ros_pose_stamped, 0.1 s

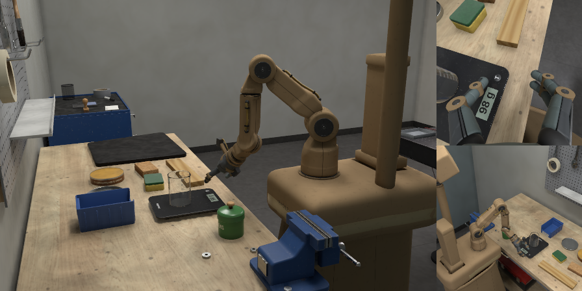R 299 -232 69, 22 -69 -69, -94 -34 3, 65, tips 0 -41 121, 10 39 121, -10 39 121. Camera 722 1049 580, -31 -91 -29, -95 33 -2
pose: {position: {x: 0.2986, y: -0.2315, z: 0.0691}, orientation: {x: 0.755, y: -0.524, z: 0.313, w: 0.240}}
gripper: {position: 0.0652}
thumb: {thumb_x: 0.0000, thumb_y: -0.0405, thumb_z: 0.1208}
index: {index_x: 0.0097, index_y: 0.0392, index_z: 0.1206}
middle: {middle_x: -0.0097, middle_y: 0.0391, middle_z: 0.1205}

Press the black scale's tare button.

pose: {position: {x: 0.2902, y: -0.2477, z: 0.0532}, orientation: {x: 0.735, y: -0.552, z: 0.299, w: 0.254}}
gripper: {position: 0.0668}
thumb: {thumb_x: 0.0000, thumb_y: -0.0411, thumb_z: 0.1198}
index: {index_x: 0.0097, index_y: 0.0404, index_z: 0.1205}
middle: {middle_x: -0.0097, middle_y: 0.0403, middle_z: 0.1204}
